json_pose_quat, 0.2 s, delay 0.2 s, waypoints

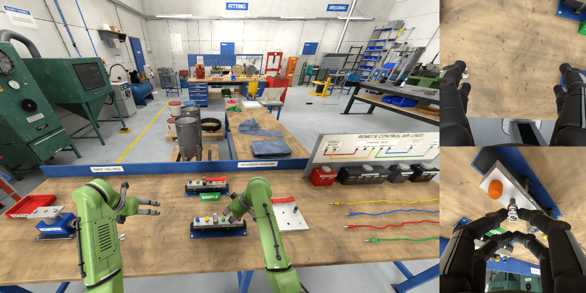R 523 -74 115, 28 32 -91, -76 65 0, 10, tips 19 -13 146, 18 13 146, -18 6 144, -18 -6 143. L 516 313 158, 38 -9 -92, 11 -98 14, 126, tips 18 74 147, 18 -74 147, -18 -74 147, -18 74 147. Base. Camera 122 -4 733, 84 -5 -54, -6 -100 0
{"right": {"position": [0.523, -0.074, 0.115], "rotation": [0.197, -0.408, 0.887, 0.090], "gripper": 0.010, "thumb": [0.019, -0.013, 0.146], "index": [0.018, 0.013, 0.146], "middle": [-0.018, 0.006, 0.144], "ring": [-0.018, -0.006, 0.143]}, "left": {"position": [0.516, 0.313, 0.158], "rotation": [0.061, 0.977, 0.069, 0.190], "gripper": 0.126, "thumb": [0.018, 0.074, 0.147], "index": [0.018, -0.074, 0.147], "middle": [-0.018, -0.074, 0.147], "ring": [-0.018, 0.074, 0.147]}, "base": [0.000, 0.000, 0.000]}

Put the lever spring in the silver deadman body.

{"right": {"position": [0.523, -0.074, 0.109], "rotation": [0.198, -0.406, 0.888, 0.090], "gripper": 0.000, "thumb": [0.019, -0.002, 0.142], "index": [0.018, -0.001, 0.140], "middle": [-0.018, -0.002, 0.140], "ring": [-0.018, 0.001, 0.140]}, "left": {"rotation": [0.062, 0.978, 0.062, 0.191]}}
